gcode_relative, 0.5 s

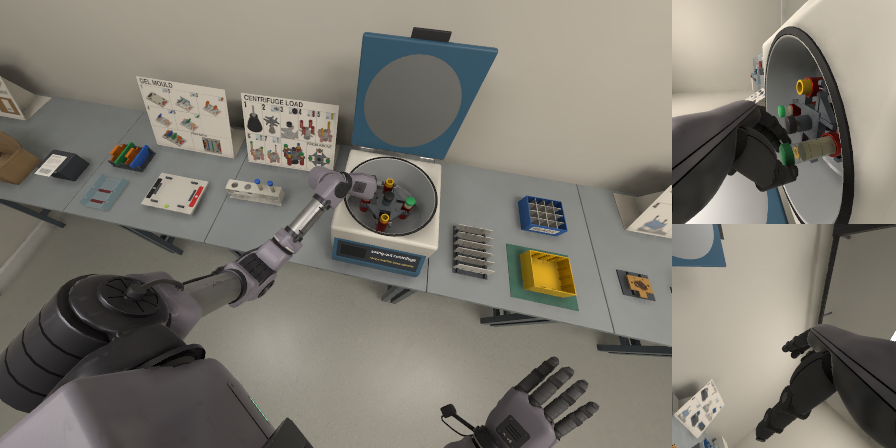R 414 -301 393, 87 -42 -24, 41 38 83, 96, tips 15 -12 123, 26 105 124, 5 106 125, -16 106 122, -40 102 103. L 641 288 225, 73 22 -64, -26 96 4, 28, tips 15 -26 124, 22 -69 125, 5 -68 126, -12 -43 55, -28 -40 51. Base. Camera 205 42 930, 32 29 -90, 68 -73 0

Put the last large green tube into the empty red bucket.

T2 G91 G1 X0.3 Y0.0 Z-38.4 A0.0 B0.0 C0.0 S12.4
